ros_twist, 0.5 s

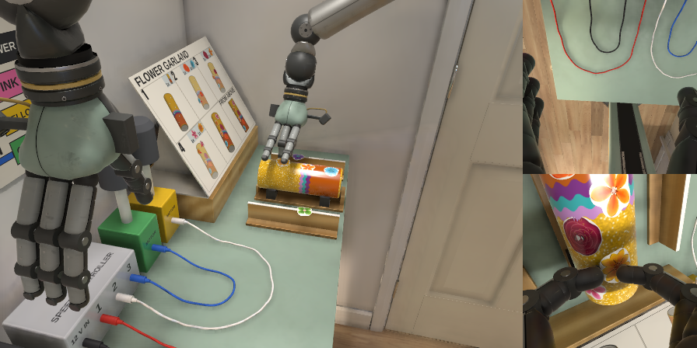R 460 -409 99, 6 39 -92, 7 91 40, 10, tips 0 -15 129, 23 102 129, 0 13 131, -23 100 131. L 537 159 307, 0 0 -100, 0 -100 0, 126, tips 0 76 145, 23 -74 147, 0 -74 147, -23 -74 147. Base. Camera 310 404 556, 21 -83 -52, -97 -25 0

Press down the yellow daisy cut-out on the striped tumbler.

right_twist: {linear: {x: 0.002, y: 0.000, z: -0.002}, angular: {x: -0.16, y: 0.01, z: 0.00}}
right_gripper: {position: 0.010}
right_thumb: {thumb_x: 0.000, thumb_y: 0.000, thumb_z: 0.000}
right_index: {index_x: 0.000, index_y: 0.000, index_z: 0.000}
right_middle: {middle_x: 0.000, middle_y: 0.000, middle_z: 0.000}
right_ring: {ring_x: 0.000, ring_y: 0.000, ring_z: 0.000}
left_twist: {linear: {x: 0.000, y: 0.000, z: 0.000}, angular: {x: 0.00, y: 0.00, z: 0.00}}
left_gripper: {position: 0.126}
left_thumb: {thumb_x: 0.000, thumb_y: 0.000, thumb_z: 0.000}
left_index: {index_x: 0.000, index_y: 0.000, index_z: 0.000}
left_middle: {middle_x: 0.000, middle_y: 0.000, middle_z: 0.000}
left_ring: {ring_x: 0.000, ring_y: 0.000, ring_z: 0.000}
cmd_vel: {linear: {x: 0.000, y: 0.000}, angular: {z: 0.000}}
